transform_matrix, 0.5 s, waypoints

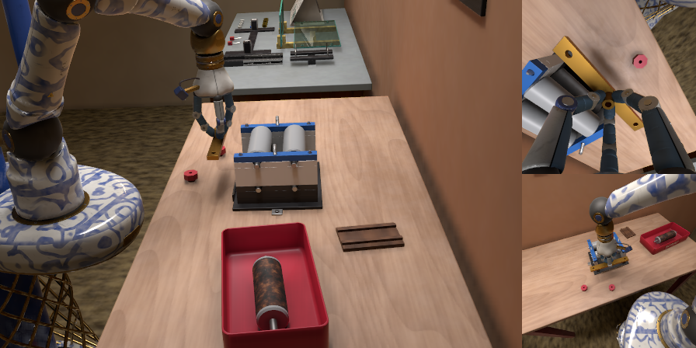R 335 265 135, 1 0 -100, -64 77 0, 10, tips 0 -14 146, 11 7 146, -10 7 146. Base. Camera 934 -811 627, -38 81 -44, 92 39 -6
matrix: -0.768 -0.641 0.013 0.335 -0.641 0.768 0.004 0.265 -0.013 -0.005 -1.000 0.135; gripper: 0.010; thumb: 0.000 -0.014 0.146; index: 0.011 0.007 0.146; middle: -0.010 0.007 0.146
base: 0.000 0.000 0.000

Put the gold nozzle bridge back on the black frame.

matrix: -0.767 -0.641 0.010 0.403 -0.641 0.767 0.002 0.279 -0.009 -0.005 -1.000 0.185; gripper: 0.000; thumb: 0.000 0.002 0.138; index: -0.006 -0.005 0.135; middle: 0.007 -0.005 0.134
